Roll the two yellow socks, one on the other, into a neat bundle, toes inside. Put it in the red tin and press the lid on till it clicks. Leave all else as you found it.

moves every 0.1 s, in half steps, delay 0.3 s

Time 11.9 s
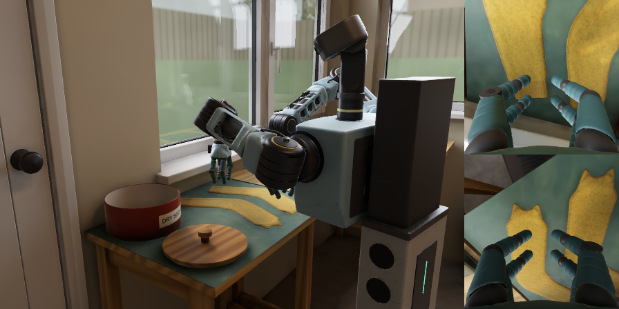C514 R543604534500600500410500456023t519480629i519519629m481519629r481481629e599519576 L494604574500600500470500405026t519520630i519479630m481479630r481521630e493538498

L500500498
Li500499500m500499500
R501500496
hold
hold
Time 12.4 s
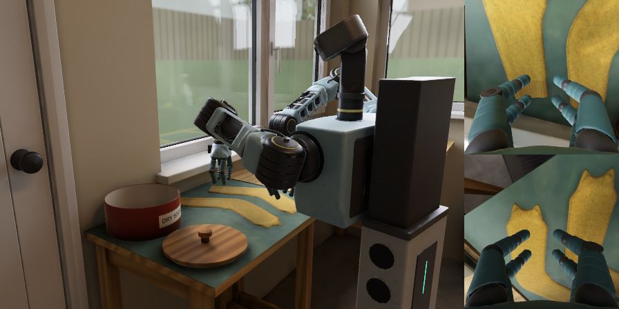C514 R543604534500600500410500456034t519475631i519525631m481525631r481475631e599519576 L494604574500600500470500405034t519525631i519475631m481475631r481525631e493538497

R500498498
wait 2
R502526502500500498500 L503524503
R503550505501502496500 L505550507502502498500
R503564505e471520502 L505564507
R501556504i500499500m500499500r500501500 L503556505t500499500i500502500m500502500r500498500
R502538500502500502500t500506499i500491498m500491498r500509498 L502536500t500494499i500509498m500509498r500491498
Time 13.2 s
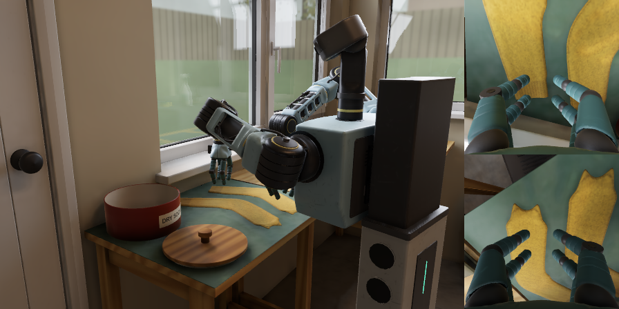C514 R543604534500600500410500456034t519475631i519525631m481525631r481475631e599519576 L494604574500600501470500405035t519525631i519475631m481474631r481525631e493538498

R502520498499500504500t500502500i500497500m500497500r500503500 L502520498498500502500t500499500i500502500m500502500r500498500
R502508498t500507498i500489497m500489497r500511497 Lt500493498i500511497m500511497r500489497
Rt500513496i500482493m500482493r500519493 Lt500501501i500498501m500498501r500502501
Rt500511497i500484495m500484495r500516495
